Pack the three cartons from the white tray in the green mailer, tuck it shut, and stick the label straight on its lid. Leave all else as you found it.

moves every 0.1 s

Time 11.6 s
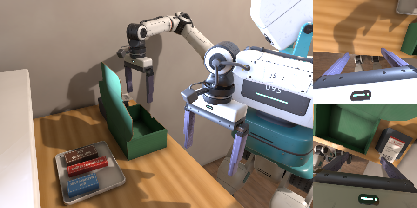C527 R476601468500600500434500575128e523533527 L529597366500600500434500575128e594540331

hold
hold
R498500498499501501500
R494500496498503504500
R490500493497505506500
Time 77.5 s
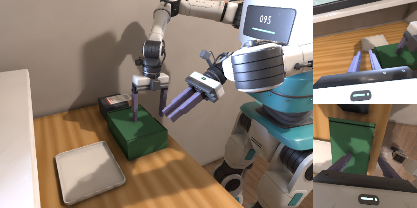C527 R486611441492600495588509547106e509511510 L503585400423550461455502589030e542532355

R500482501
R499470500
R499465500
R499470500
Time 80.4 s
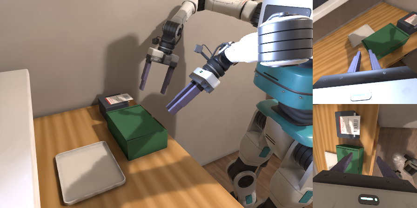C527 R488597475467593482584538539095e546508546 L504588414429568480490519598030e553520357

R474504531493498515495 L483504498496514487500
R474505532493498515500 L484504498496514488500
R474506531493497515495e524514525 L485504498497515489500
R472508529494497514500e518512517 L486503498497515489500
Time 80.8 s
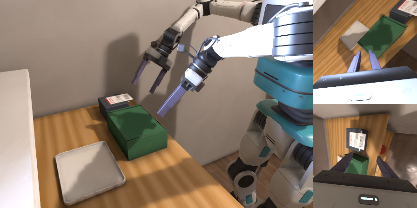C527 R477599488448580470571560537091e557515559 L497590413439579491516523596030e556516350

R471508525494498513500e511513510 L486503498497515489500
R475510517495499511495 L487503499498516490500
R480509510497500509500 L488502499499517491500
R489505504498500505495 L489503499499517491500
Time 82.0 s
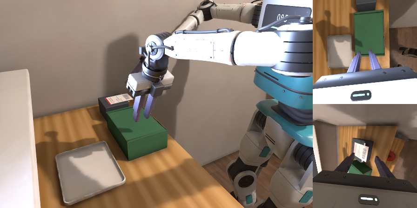C527 R466603495437569464560572534080e560521562 L480593411478594526583504555030e556521349

R500500500500500500495 L483502497501511498500
L490501498501506500500
hold
R500500500500500500495
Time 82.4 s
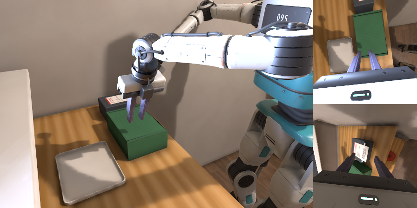C527 R466603495437569464560572534075e560521562 L477594411481594529587503548030e554524354

hold
R500500500500500500495
hold
R500500500500500500495
hold
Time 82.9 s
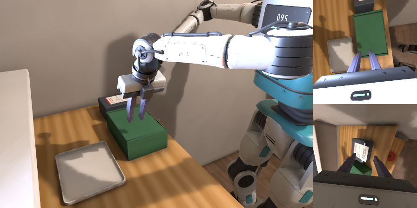C527 R466603495437569464560572534070e560521562 L477594410481594529587503549030e554524353

R500500500500500499495
hold
hold
R500501500500500500495
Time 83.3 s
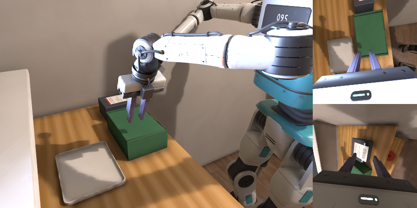C527 R466603495438570464561572534065e560521561 L477594410481594529587503549030e554524353

hold
R500500500500500500495
hold
hold
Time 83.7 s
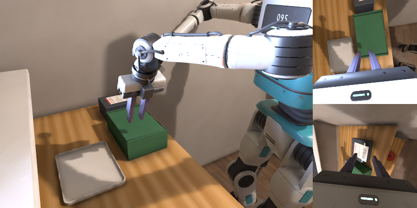C527 R466603495438570464561572534060e560521561 L477594410481594529587503549030e554524353

R496506496500502500478
R491511492500503500500
R488514491500503500500
R487514492
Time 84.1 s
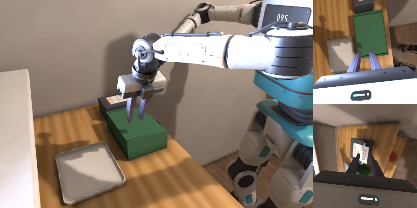C527 R463607492437570466562572532038e556524558 L477594410481594529587503549030e554524353

R488513494
R489510495500500501488
R493505497
R498498499500500500487
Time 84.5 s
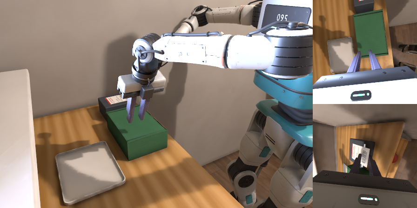C527 R459612490436570467562572532017e552527554 L477594410481594529587503549030e554524353

R499493500
R499493500500500500493
R499494500501500500486
R500496500
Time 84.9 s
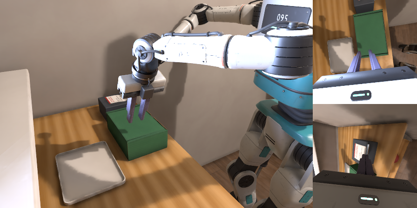C527 R458608490436569467561572532000e552525554 L477594410481594529587503549030e554524353

R502498501
hold
hold
hold
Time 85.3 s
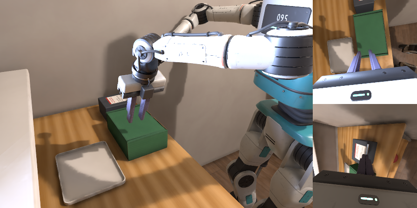C527 R458607490436570467562572532000e552524554 L477594410481594529587503549030e554524353

hold
hold
R499500500
hold
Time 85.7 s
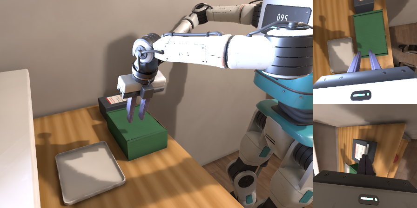C527 R458608490436570467562572533000e552524554 L477594410481594529587503549030e554524353

R499499499
hold
hold
R498491500e498490500
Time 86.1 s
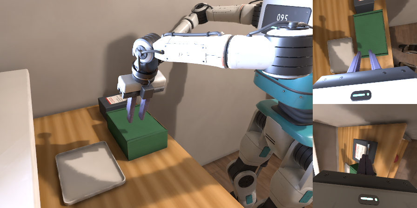C527 R458607490436570467562572532000e552524554 L477594410481594529587503549030e554524353

R497480499
R497474498
R497473498
R496472498
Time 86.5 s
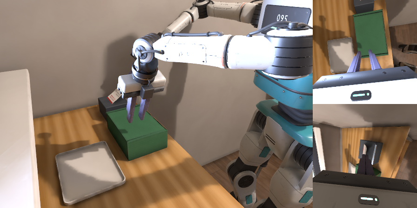C527 R456595489436569467561572532000e552518554 L477594410481594529587503549030e554524353

R497471496
R501470486
R507470474
R513477462500499500500e493487490
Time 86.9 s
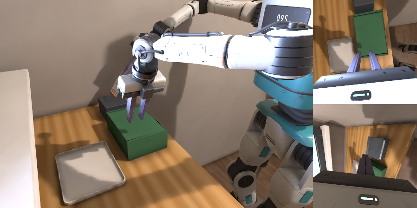C527 R458582481436569467561572532000e552512554 L477594410481594529587503549030e554524353

R517486454
R518493450500499500500
R516497448
R515500447
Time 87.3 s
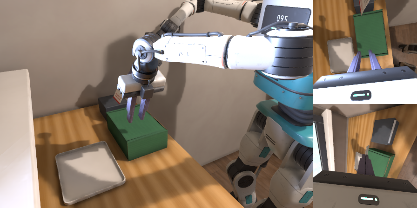C527 R465579458437570466561572533000e545510545 L477594410481594528587503549030e554524353

R515502447499499500500e479500467
R514506450e481501467
R513510455e483504467 L500500500
R509512467e487507472
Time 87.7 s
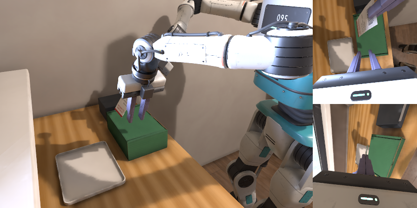C527 R471583437437569465561572533000e537511530 L477594410481594529587503549030e554524353

R506512479e492508482
R503507491e496507491
R501502498
hold
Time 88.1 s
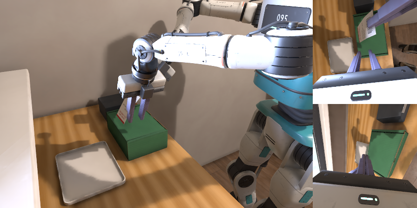C527 R472585434437569465561572533000e535513525 L477594410481594529587503549030e554524353

R500500500
R500501500
R500508500
R501515501
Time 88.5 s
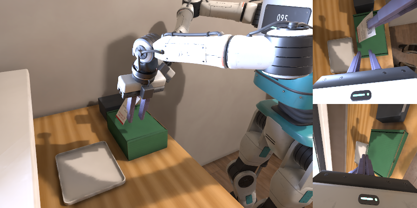C527 R473587434437569465561572533000e534514526 L477594410481594529587503549030e554524353

R504516503
R508514505
R511513506
R511514506 L499500501
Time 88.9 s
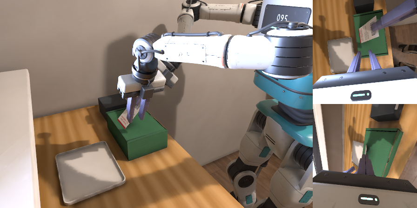C527 R476594436437569465561572533000e535519527 L477594410481594529587503549030e554524353

R510515506501501500500 L497503508
R509516505 L494506517
R507517504500500500500 L491509527500501500500
R506518503 L488512533
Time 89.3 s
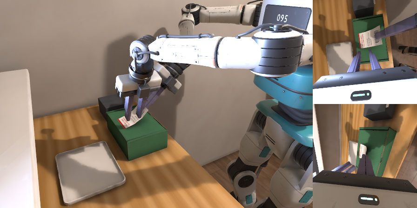C527 R479600438437569466561572533000e535524529 L474596417481594529588503548030e552526361

R504517502e500508499 L487514536
R502514501500500500515 L487515534
R501508500 L491518523
L495523512
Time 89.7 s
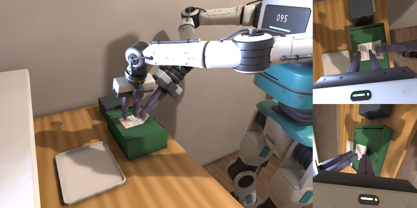C527 R481606439437569466561572533002e535527528 L469604431481594529588503548030e550531381

R499498499 L497521503
R498497499 L499515500
R498497499 L500508500
L500504499
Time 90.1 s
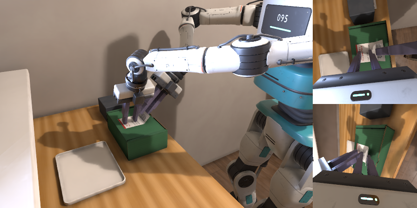C527 R480605438437569466561572533015e535526528 L469609432481594529588503548030e550534384

hold
R499501500
hold
hold
R499501500
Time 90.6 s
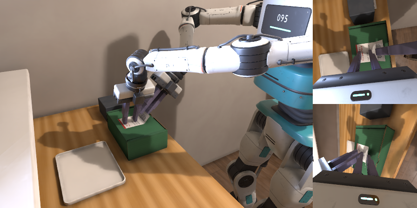C527 R480605438437569466561572533015e535526528 L469609432481594529588503548030e550534384

R499502500
hold
hold
hold
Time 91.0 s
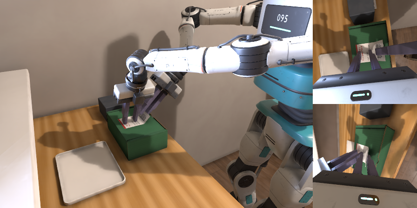C527 R480605438437569466561572533015e535527528 L469609432481594529588503548030e550534384

R506500503
R512500507
R514500508
R513499510
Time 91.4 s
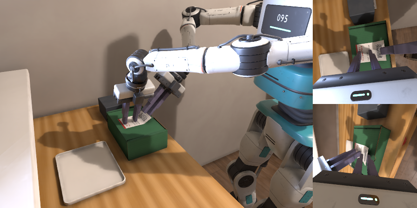C527 R484605441437569466561572533015e536527531 L469609432481594529588503548030e550534384

R507493517
R500486525 L500503499
R494480531e515480528 L501496500e499501499
R491477533e518478528 L503489501e497490491
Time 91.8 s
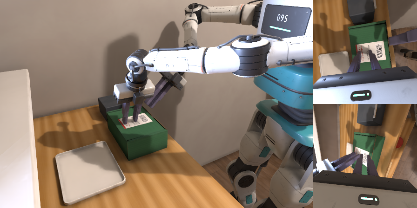C527 R485599451437569466561572533015e542522541 L469608432481594529588503548030e550534384

R492480527e516484522 L510488506
R495487518500500500525e512491516 L519494509
R497493508e506495508 L521502510
R499498503 L517508508
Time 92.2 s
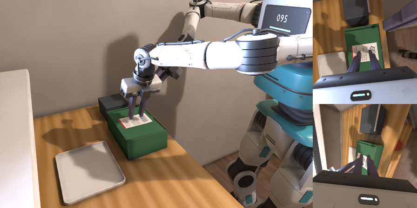C527 R483593459437569465561572533015e547517549 L476606436480594529588504548030e550530375

L509512505
L503512502
hold
hold
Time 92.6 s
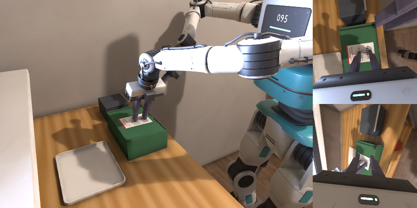C527 R483593459437569466561572533040e547517549 L478609437481594529588503548030e550532374

L500504500
hold
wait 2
L500493500
L502480499500500499510
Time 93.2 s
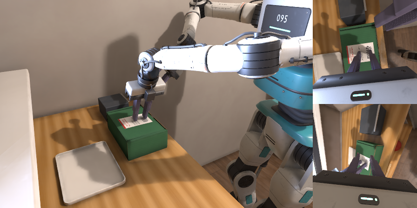C527 R483593460437569466561572533040e547517549 L478607437481594529588503548030e550531373

L506465492500500500500
R500499500 L512458484
Re500500500 L516457478e506473466
L517461478e509474467
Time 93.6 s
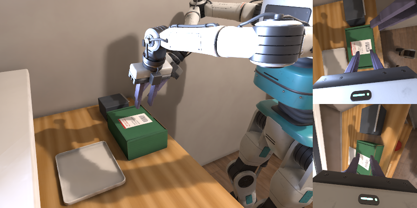C527 R483593459437569466561572533040e547517549 L483589429480594529588504548040e552521362

L515470482
L510479488
L505490493
hold
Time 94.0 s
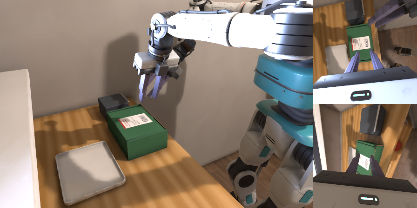C527 R483593460437569466561572533040e547517549 L487582425481594529588503548040e554516354

L500500500
hold
hold
hold
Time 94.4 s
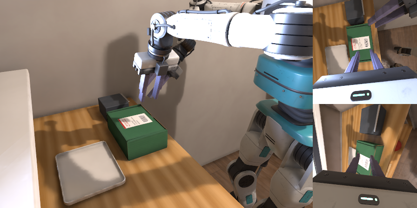C527 R483593460437569466561572533040e547517549 L487582425481594529588503548040e554516354

hold
hold
hold
hold
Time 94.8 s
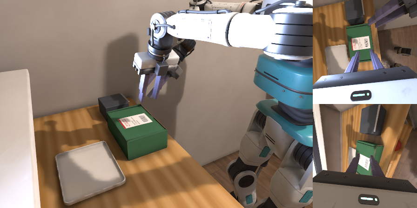C527 R483593460437569466561572533040e547517549 L487582425481594529588503548040e554516354

done
